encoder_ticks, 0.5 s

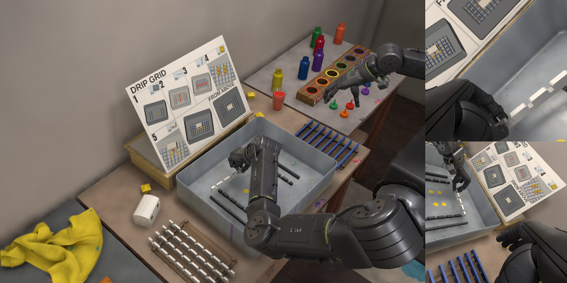R joints -8 76 7 123 78 -60 0, 434 -330 240, 0 0 -100, 86 51 0, 81, tips 13 -10 103, 18 89 104, 3 90 105, -11 90 102, -24 88 86. L joints 41 8 -59 76 9 -70 54, 574 -12 59, 0 0 -100, -100 5 0, 2, tips 12 -31 104, 20 -45 106, 5 -46 105, -9 -35 47, -18 -35 42. Torso joints 803. Base. Camera 14 691 1060, 50 -51 -70, -71 -70 0
1963,2912,2129,3444,2936,1364,2045,81,13,-10,103,18,89,104,3,90,105,-11,90,102,-24,88,86,2517,2138,1376,2914,2152,1248,2664,2,12,-31,104,20,-45,106,5,-46,105,-9,-35,47,-18,-35,42,803,0,0,2048

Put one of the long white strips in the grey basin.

1963,2912,2128,3444,2936,1364,2044,81,13,-10,103,18,89,104,3,90,105,-11,90,102,-24,88,86,2510,2111,1371,2865,2120,1262,2697,0,14,-39,102,19,-40,104,5,-42,103,-9,-35,47,-18,-35,42,803,0,0,2048
